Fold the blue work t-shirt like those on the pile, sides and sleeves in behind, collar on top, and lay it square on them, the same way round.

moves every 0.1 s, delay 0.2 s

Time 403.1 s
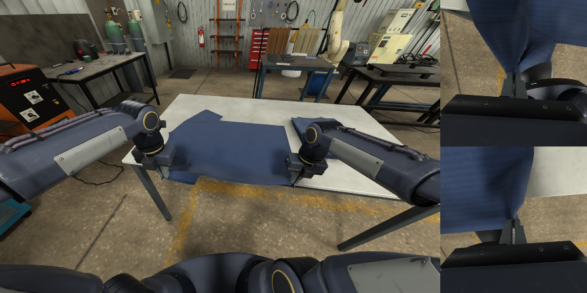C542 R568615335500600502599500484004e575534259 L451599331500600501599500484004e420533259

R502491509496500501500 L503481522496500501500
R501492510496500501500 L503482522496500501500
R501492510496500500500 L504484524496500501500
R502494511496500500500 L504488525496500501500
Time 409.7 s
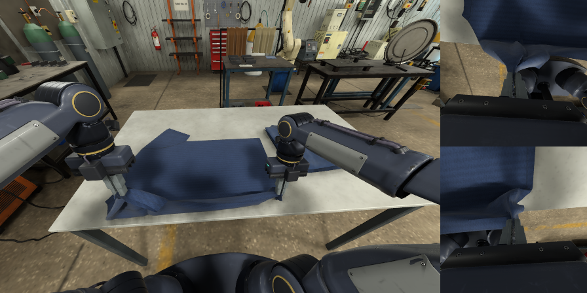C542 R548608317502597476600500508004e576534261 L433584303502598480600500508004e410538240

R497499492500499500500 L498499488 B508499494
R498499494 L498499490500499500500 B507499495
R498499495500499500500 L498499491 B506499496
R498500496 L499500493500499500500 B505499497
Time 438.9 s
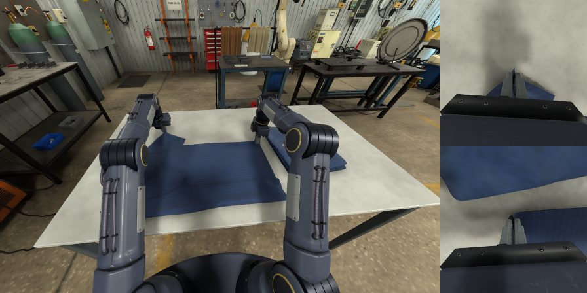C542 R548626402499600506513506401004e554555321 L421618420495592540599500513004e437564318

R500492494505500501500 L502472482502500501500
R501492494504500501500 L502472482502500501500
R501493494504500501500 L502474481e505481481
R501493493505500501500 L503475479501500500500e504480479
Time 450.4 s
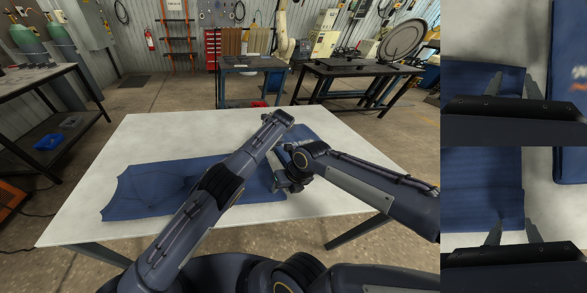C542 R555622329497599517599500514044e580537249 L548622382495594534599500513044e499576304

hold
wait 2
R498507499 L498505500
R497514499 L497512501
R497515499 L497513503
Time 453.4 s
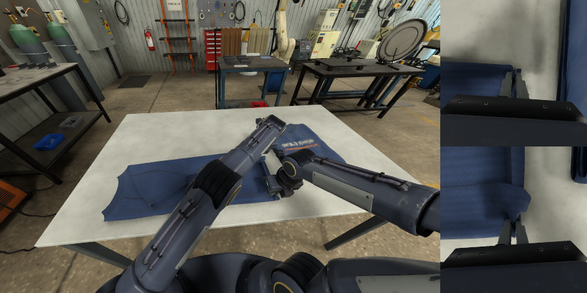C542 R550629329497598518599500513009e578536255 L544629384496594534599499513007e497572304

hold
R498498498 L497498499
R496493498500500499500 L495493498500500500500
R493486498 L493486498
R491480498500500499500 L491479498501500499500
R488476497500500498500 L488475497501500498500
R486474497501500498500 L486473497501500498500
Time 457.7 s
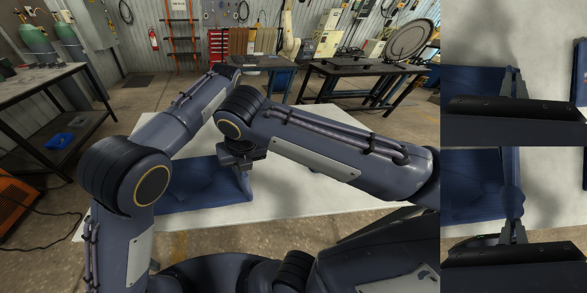C542 R514584324513596526598483513008e572533267 L508583379511591539598483513007e465540287

B497556499
B498549500
B498539500
B499528500
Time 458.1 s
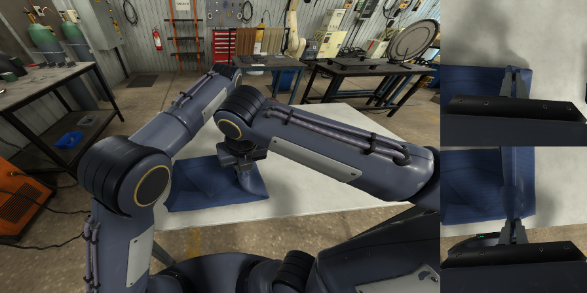C542 R515584324514596526598483513008e573533267 L508583379511591539598482513007e466540287

B499516500
hold
hold
hold
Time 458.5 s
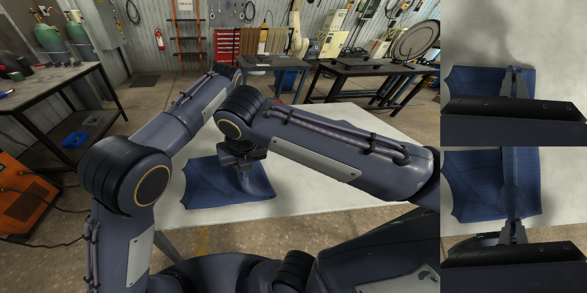C542 R515584324514596526598483513008e573533267 L508583379511591539598482513007e466540287

hold
hold
hold
hold
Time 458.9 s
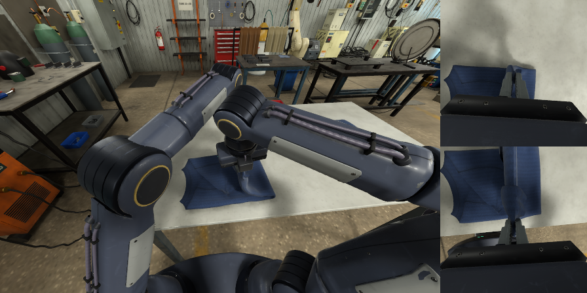C542 R514584324513596526598483513008e572533267 L508583379511591539598483513007e465540287

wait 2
R497502499500500499500 L497502498500500499500
R493504498500500498500 L493504498500500497500
R489508497500500496500 L488507498500500496500
R486511497500500494500 L485510497500500495500
R484514497500500493500 L484513496499500493500
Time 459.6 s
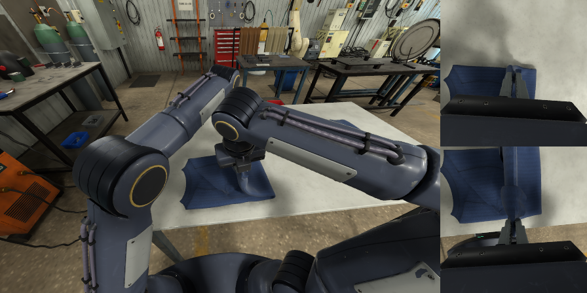C542 R513585324515595526597481513008e570533269 L506585379513591539597480513007e462538286

R482516497500500492500 L482516496499500492500
R482517496500500492500 L481517497500500492500
R483517496500500492500 L482517497500500492500
R483518497500500492500 L482517497499501491500
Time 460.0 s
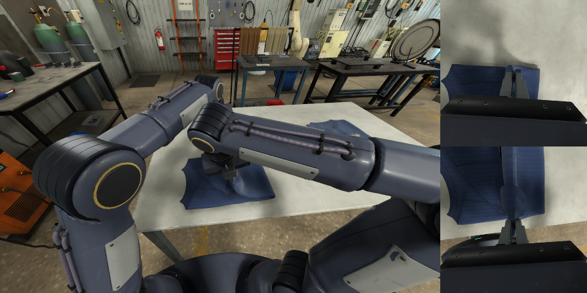C542 R507591323524594526595472513008e563532275 L500590378521590538595472513007e456536284

R484518498500500492500 L483518497499501491500
R485520497500500491500 L484519497499501491500
R486520497501501491500 L486519496500501490500
R487520497501501491500 L486519497500501490500
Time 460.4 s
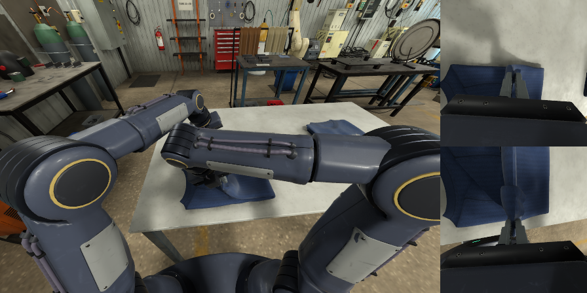C542 R499600322537589525590459513008e549532285 L492599377534587537590459513006e444535283

R487521497500501491500 L486521497500501490500
R488520497500500490500 L487520498500501490500
R489520498500500490500 L488521498499501490500
R489522498501501490500 L488522498499501489500
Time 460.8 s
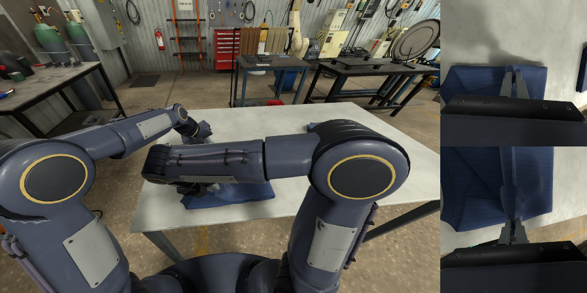C542 R494609321549583525584447511008e535535291 L486608376547581536584447511006e436536284

R490521498501501491500 L489520498500501490500
R490520497501500491500 L490519498500501491500
R492517498500500492500 L493516498500501492500
R495513499500501494500 L495513498500501493500
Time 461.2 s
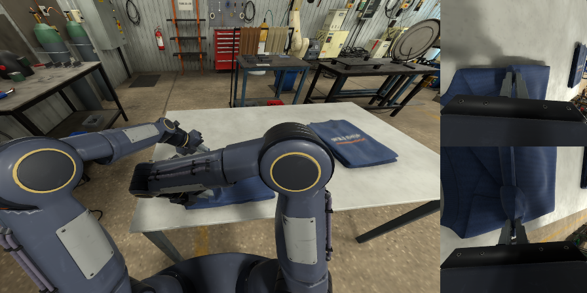C542 R489617321560576526576436511008e524539294 L482616376558574535576436511006e429539287

R497508499501501495500 L497508498500501495500
R499504499 L499504499500500497500
R501501499
hold
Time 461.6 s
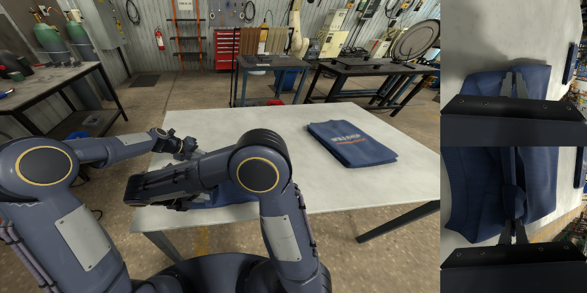C542 R487623320568569525569428509008e514543296 L479622375565568534569429510006e424542290

L501499499
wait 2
L501499499
R502499499 L502499499
hold
L501500499500501500500
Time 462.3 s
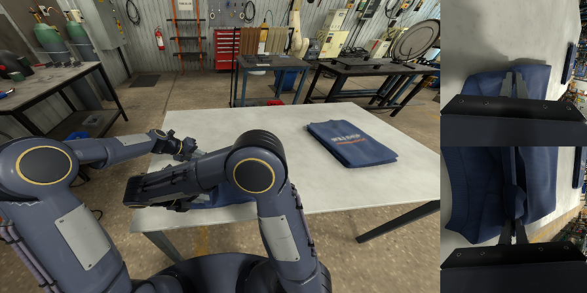C542 R487623320568568526569428509007e514544296 L479623375566567534568428510006e423542291

hold
hold
hold
hold
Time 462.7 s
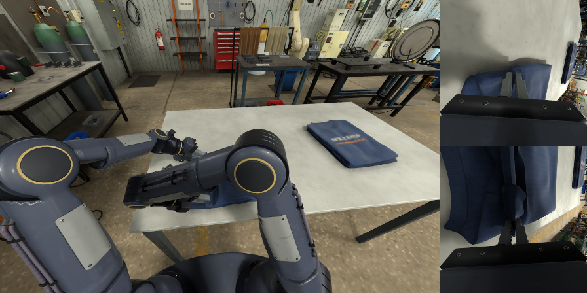C542 R487623320568569526569428509007e514544296 L479623375566567533569428510006e423542291

R501499500499500504511 L501499499500500504512
R501498500499500508517 L501498499499500508518
R501498499498500512500 L502498499498500512500
R500500499498500515500 L501500499498500515500
R499501499498500518500 L500501500498500518500
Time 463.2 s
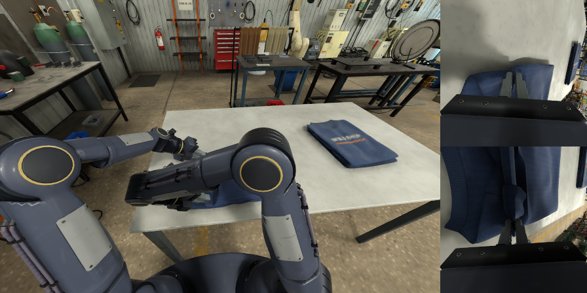C542 R487623321563574525574434510012e519541296 L479622375561572533574433510017e427541290

R498501499497500518500 L498501499498500519500
R494501499497500518500 L494501498497500519500
R491501500497500519500 L491501498497499518500
R488501500498500518500 L488502498498499518500
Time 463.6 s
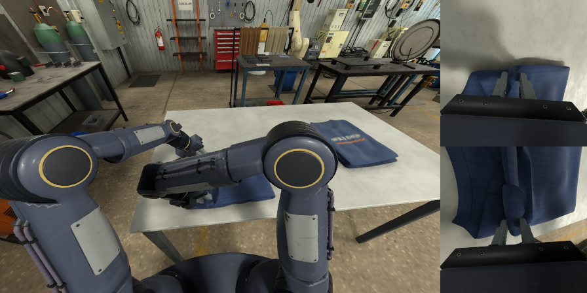C542 R486623320545587522587452512024e529538295 L478623375543585530587452512024e436539289

R486501499498500517500 L486501498498500517500
R484501498498500516500 L484501497498500516500
R483501498498500515500 L483500497498500515500
R483500496498499512500 L483500496498500512500
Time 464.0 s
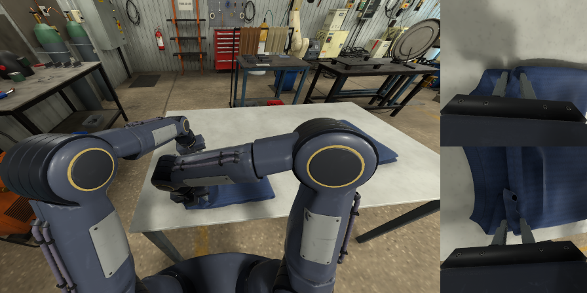C542 R481624321521596519596476513024e538536293 L473624375519594527596476514024e445538289

R482499496498499510500 L482500497499500510500
R481500497499500507500 L482500497499500507500
R482499497499500505500 L482499496499500505500
R483495497500500503500 L482495497
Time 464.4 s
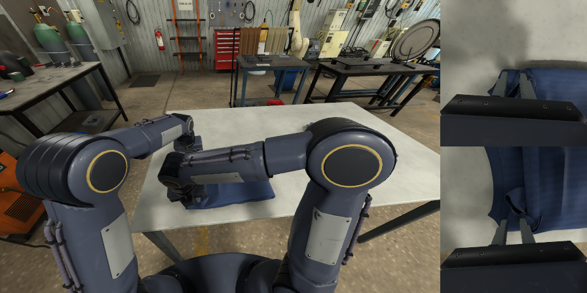C542 R474624320502599516599495514024e542535293 L466624374501597525599495514024e449538288

R486490497500500501504e494502504 L486490497500500501504
R490484497e497501502 L490483498
R495479499500500500507e502499499 L495478498500500500508
R499477499 L499477499
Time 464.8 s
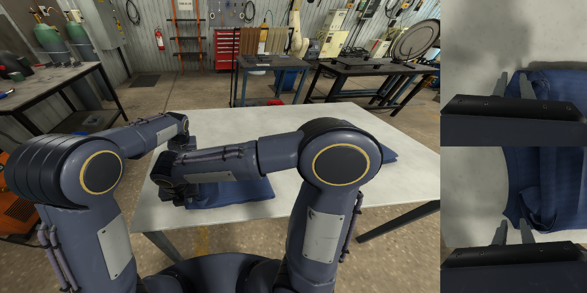C542 R466622319498599515599500514024e539536295 L458621372497597524599500514024e447536286

R501480499 L501480499
R501488499 L502488500
hold
R501499500 L501499499
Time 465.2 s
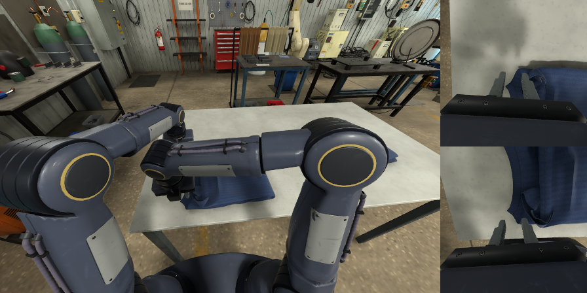C542 R465614319498599515599500514031e540535293 L457614372497597524599500514032e446536284

hold
hold
hold
R506499500 L501499499500503500503
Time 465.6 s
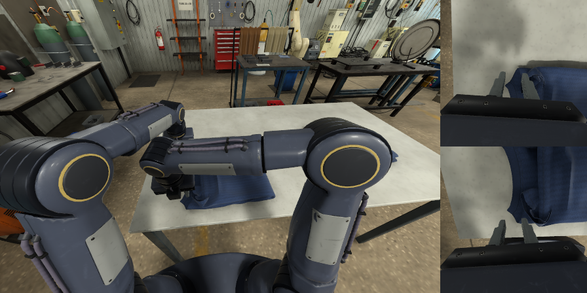C542 R465613319498599515599500514031e541535293 L458613372497597524599500514032e446535284

R512498501 L502498498500506500507
R520497502499500500500 L504497496500509500500
R526497504499500500503 L505497495499512500514
R532498507499500500500 L507497493499515501500
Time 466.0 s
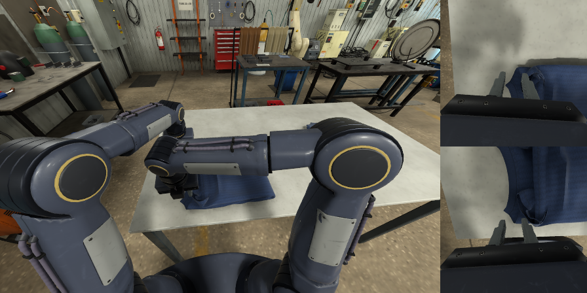C542 R469612319498599515599500514031e543535292 L458612372498597524600500508033e445535284

R536498509498500500500 L509498492499517501506
R537498510498500499500 L510498490499517500500
R536498511 L511499490499518500507
R535499512499500499500 L511499490499518500500
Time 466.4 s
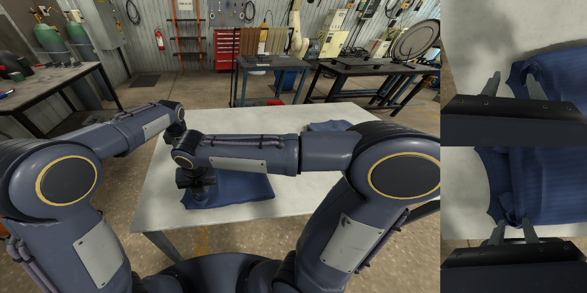C542 R485611323498599513599500514034e556534287 L462611369504597522598500482052e441535282

R534499513498500499500 L512499490499517500506
R532500513498501499503 L513499489499518500500
R528500513498500500504 L512500489499518500507
R527501515498500500500 L512500489500517500500
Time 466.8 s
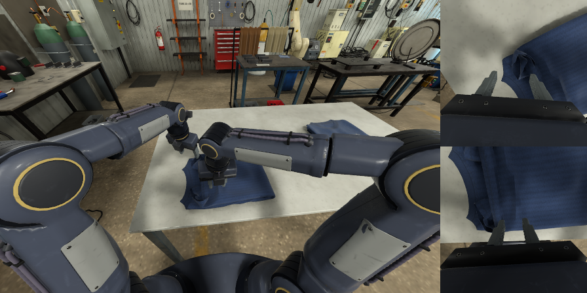C542 R497611328498599510599500514034e562533283 L466611365508598519592500460065e440535281

R528502519498500499503 L514501489500518500506
R528502521498500499500 L516502488500518500500
R528502522498500499500 L517503487500518500506
R526503522498500499500 L517502487500517500500
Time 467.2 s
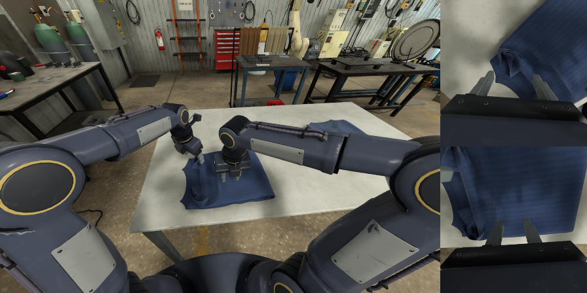C542 R511612337499600507599500514040e567534281 L473612360513598516576500435078e438534280

R525504522498500499503 L517502487500518500507
R522505521498500500500 L516503487500518500500
R520505519498501500500 L516504488500518499506
R518506516498501499500 L516505489500517499500
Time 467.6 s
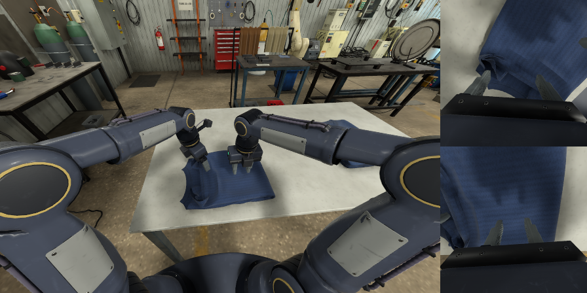C542 R520614345499600504599500514043e568535283 L479613355516598512559500419091e437534280

R515507514 L515506490500517500505
R512512511499500499500 L517508490500518500500
R510518508 L519512490500518500500
R507523506 L517516492500515500500
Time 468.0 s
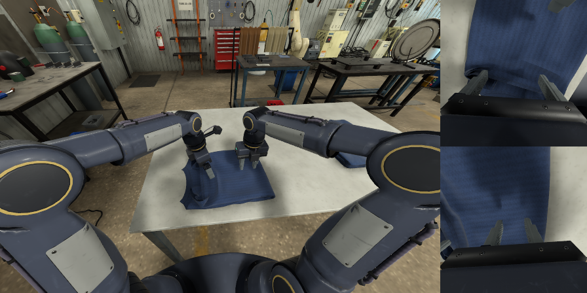C542 R528618353500600501599500514043e567536288 L487616351520598507532500405102e438535282

R505525504 L513518494500513500500
R502521501 L508515497500508500500
R500514499 L504510498500502500503
R500507499 L500507498
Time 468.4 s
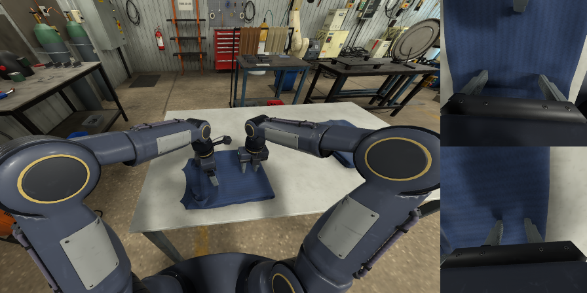C542 R530627355500600500599500514043e567538292 L492623348520598503515500401102e440537285

R500503499 L496506499
L491504499
L487502497
L484500497
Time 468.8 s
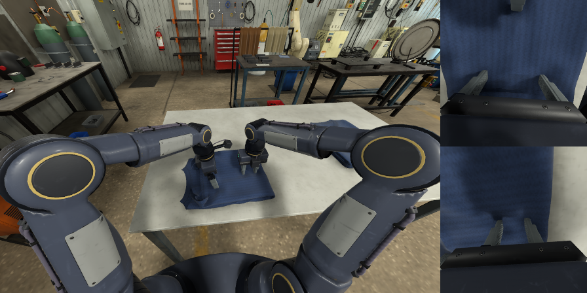C542 R530629355500600501599500514043e567538293 L491626348520598503514500401105e440537287

L482500497
L482500497
L482500497
L482500497
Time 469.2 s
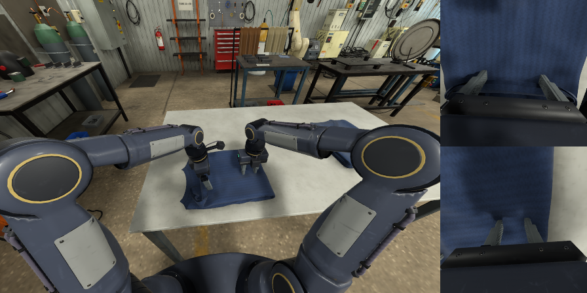C542 R530629355500600501599500514043e567538293 L484627347521598503514500401105e436536284

L481500497
L481500497
L481500496
L481500496
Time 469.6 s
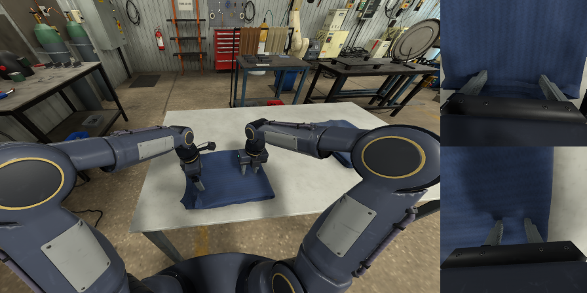C542 R530629355500600501599500514043e567538293 L478627346521598503514500401105e433536282

L481500497
L481500497
L482499497
L482498497
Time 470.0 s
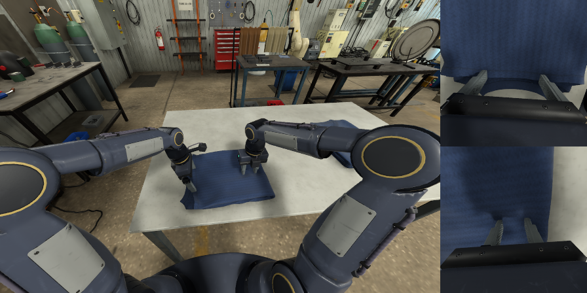C542 R530629355500600501599500514043e567538293 L469627345521598503514500401105e428536279

L484495497
L487489497
L490483498
L494479499
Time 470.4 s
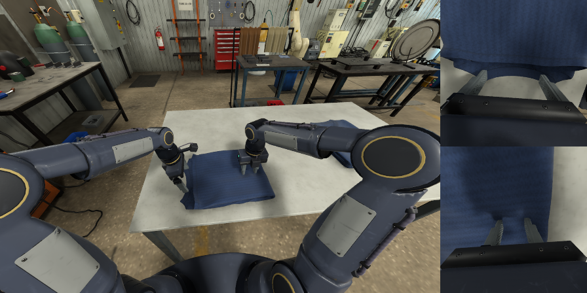C542 R530629355500600501599500514043e567538293 L462626344521598503514500401105e426535276

L497481499
L499488499
L500496499
hold
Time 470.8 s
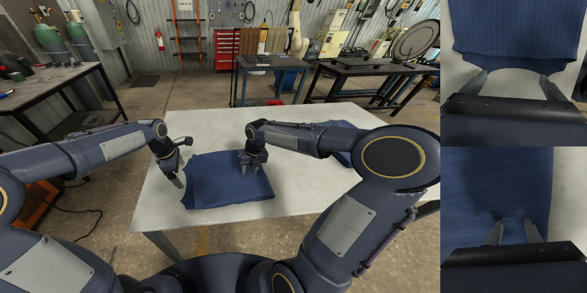C542 R530629355500600501599500514043e567538293 L460618344521598503514500401105e424534273

hold
R500500499500500500500 L501498501500498500497
R500497499 L503497502500495500493
R500494499499500500500 L505495504500491501500
R500490499500500501500 L507493507499487502487
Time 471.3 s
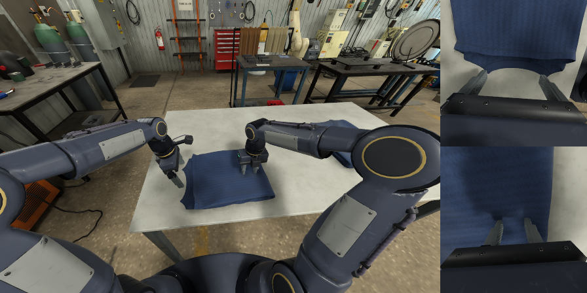C542 R531629355499600500599500514043e567538293 L460617344520598503518500402105e425534272

R500487498500500501500 L509493509499485502500e511499506
R501485498500500501500 L510493510499483502494e513499506
R500487498500500501500 L511493512500482502500
R500489498500500502500 L512495513500481502494
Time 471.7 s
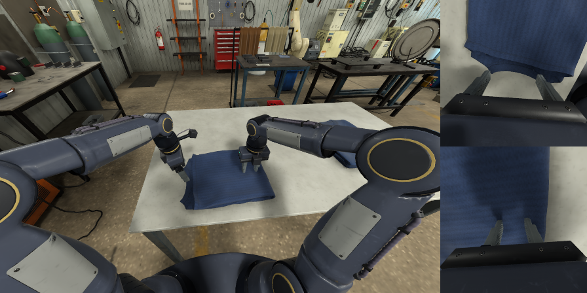C542 R531625354498600500599502514043e568538291 L463615348517598506535499406086e427534274

R501491498500500502500 L512497513499481502500
R503492496500500502500 L513498512498482501494
R504494494499500503500 L513499513499482501500
R505495491499500503500 L514499515499482502493
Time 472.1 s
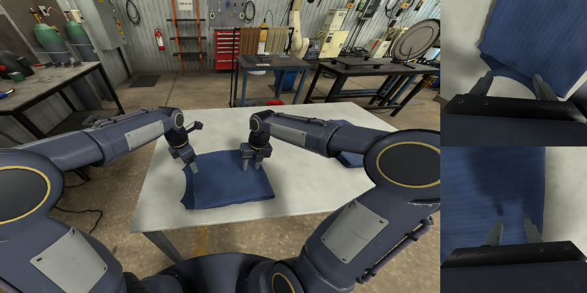C542 R531620354496600500599504514043e569537289 L469613353512599508560499420074e433534277

R508494489500500503500 L515499516498482502500
R509494487500500503500 L515499516498482501494
R510495485499500504500 L515499516498482501500
R510496484499500504500 L516499515498482501494
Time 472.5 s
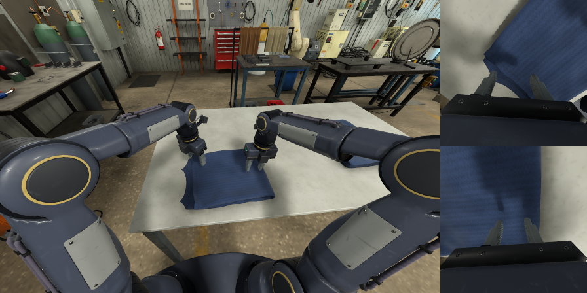C542 R534618349491600499599509514043e571536282 L475613361507599508581499441061e442536286

R510497484499500503500 L516500515498482501500
R510497485500500503497 L516500514498482501494
R510498485500500503500 L516499513499482502500
R510498486499500503500 L516499512499482503496
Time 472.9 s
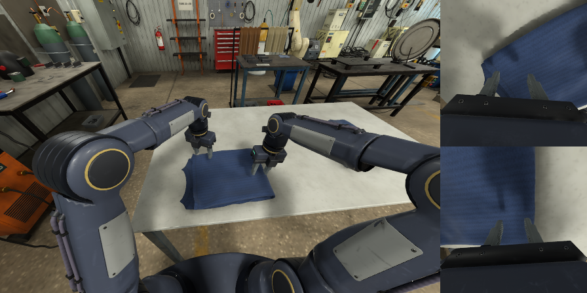C542 R538616343485599498598515514043e573535274 L482613368503600506594499465049e451540293

R510499486499500503496 L517500512498484506500
R510500485499500503500 L518502512498485509496
R510501484499500504500 L520503511499486511500
R510501485499500503500 L519503510499486511496
